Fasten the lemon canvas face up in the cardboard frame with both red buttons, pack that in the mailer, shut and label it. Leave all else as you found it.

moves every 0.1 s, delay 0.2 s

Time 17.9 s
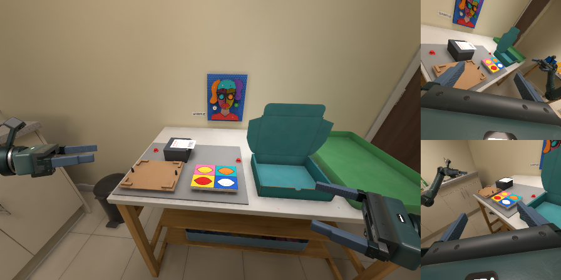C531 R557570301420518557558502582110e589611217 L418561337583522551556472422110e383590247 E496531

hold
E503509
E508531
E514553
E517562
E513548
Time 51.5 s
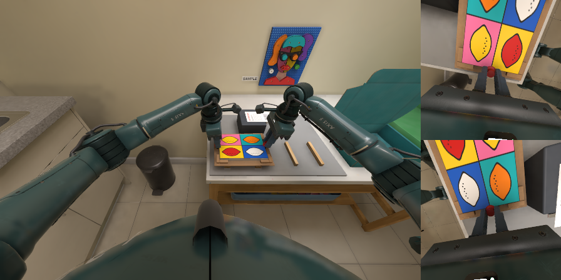C546 R555608348483599500501500600016e603571287 L507609350518598500499500400017e438566307 E500546

R471486492e493494509 L473487492
R466489490e491492511 L467490490
R463492490e488495511 L464493489
R461494489e487493513 L463494489
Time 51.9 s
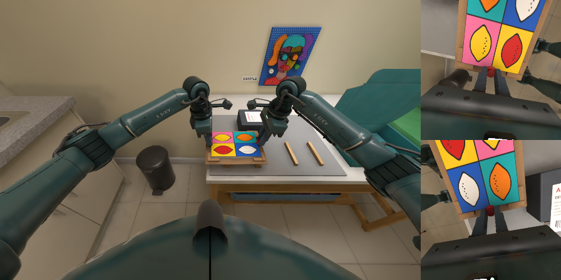C546 R546602346483599500501500600016e601570290 L498603347518598500499500400017e429565306 E500546

R462495490e487494512 L463495489
R465495491501500501500e484498511 L467495489
R474496493e485502508 L475496492
R483497495 L484498495500500500500
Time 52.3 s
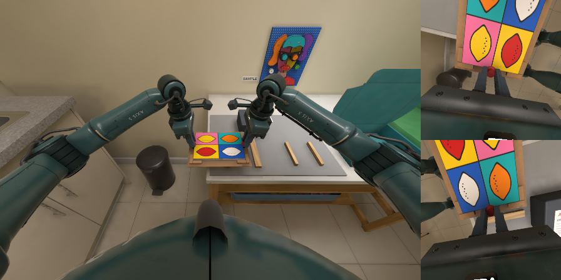C546 R530600341483599500501500600016e595567296 L482601342518598500499500400017e415566301 E500546

R491499498 L492499497
hold
hold
hold
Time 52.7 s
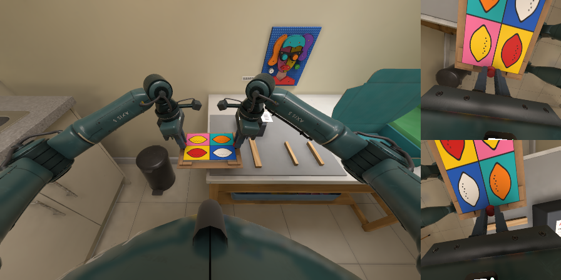C546 R524599339483599500501500600016e590567298 L476599340517598500499500400017e408566298 E500546

B500498500
B500492500
B501483500
B501475500
B501472500
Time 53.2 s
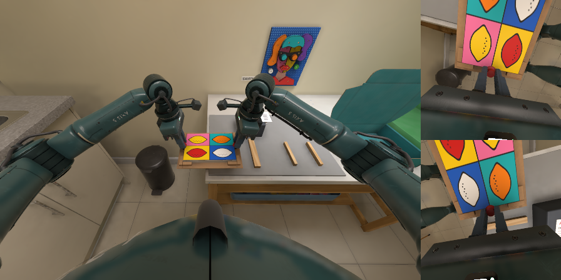C546 R524599339483599500501500600016e590567298 L476599340518598500499500400017e407566298 E500546

B501473500
B501477500
B500483500
hold
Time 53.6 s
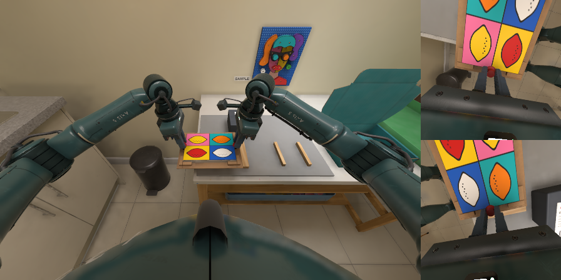C546 R524599339483599500501500600016e589567298 L475599340517598500500500400017e406566298 E500546

B500499500
B500500500
B500498500
B500496500
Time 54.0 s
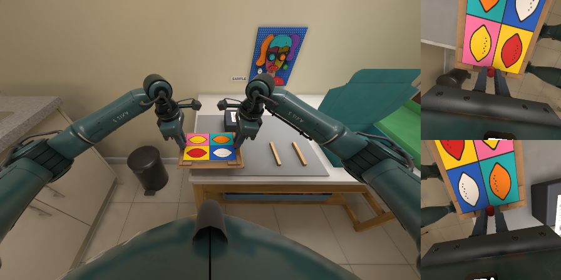C546 R524599339483599500501500600016e591567298 L476599340517598500500500400017e408566298 E500546

B501495500
B501495500
B500494500
B500493500
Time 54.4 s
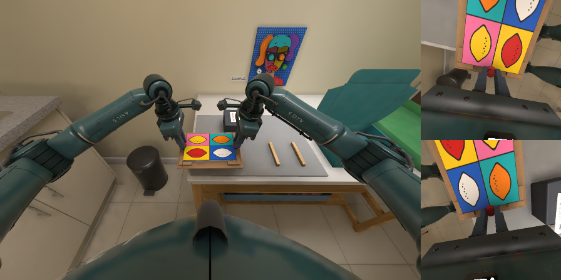C546 R524599339483599500501500600016e590567298 L476599340517598500500500400017e407566298 E500546

B500491500
B500491500
B500491500
B500490500
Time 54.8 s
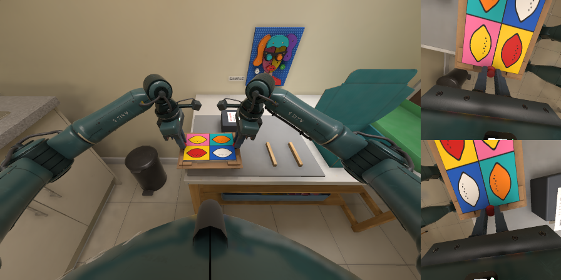C546 R524599339483599500501500600016e590567298 L476599340517598500500500400017e407566298 E500546

B501490500
B501490500
B500489499
B500489500
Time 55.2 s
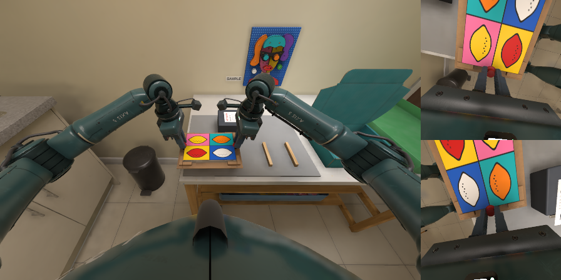C546 R524599339483599500501500600016e590567298 L476599340517598500500500400017e408566298 E500546

B500489500
B501489500
B501489500
B500490500
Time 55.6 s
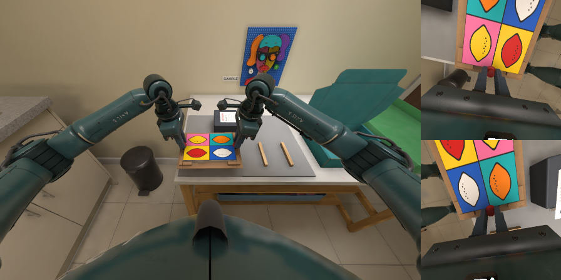C546 R524599339483599500501500600016e590567298 L476599340517598500500500400017e407566298 E500546

B500491500
B500491500
B500491500
B500492500
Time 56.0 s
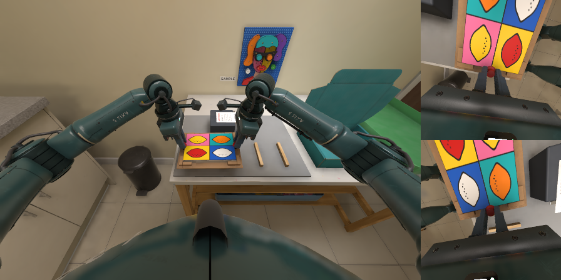C546 R524599339483599500501500600016e590567298 L476599340517598500500500400017e407566298 E500546

B501493500
B501493500
B500494500
B500495500
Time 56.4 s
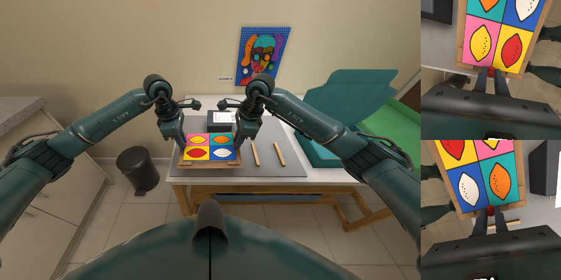C546 R524599339483599500501500600016e590567298 L476599340517598500500500400017e407566298 E500546

B500497500
B500498500
B500498500
hold
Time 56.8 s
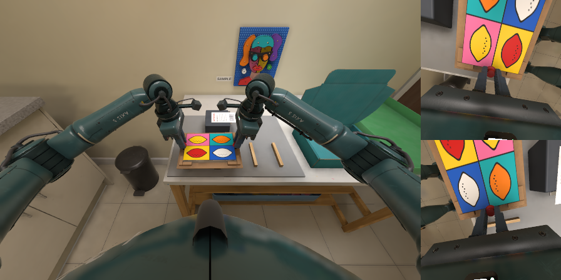C546 R524599339483599500501500600016e590567298 L476599340517598500500500400017e408566298 E500546

hold
hold
B500499500
hold
